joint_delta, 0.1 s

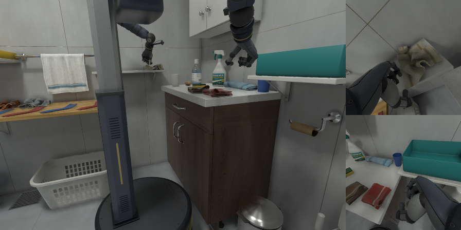R joints -21 74 -22 122 38 -19 71, 370 -248 1003, -2 60 -80, 99 -8 -9, 18, tips 17 24 106, 17 70 108, 7 43 74, -10 41 66, -22 39 60. L joints 87 107 -122 117 34 -75 122, 259 613 1038, 0 4 -100, 3 -100 -4, 25, tips 17 -19 106, 17 -74 108, 6 -44 74, -10 -40 66, -21 -39 60. Torso joints 901. Base. Camera -162 -812 1000, 38 89 -26, 91 -41 -3

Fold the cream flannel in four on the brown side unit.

Rt500500500i500500500m500500499r500500500l500500500 L490487479490478515524501t500500500i500500500m500500500r500500499l500500500
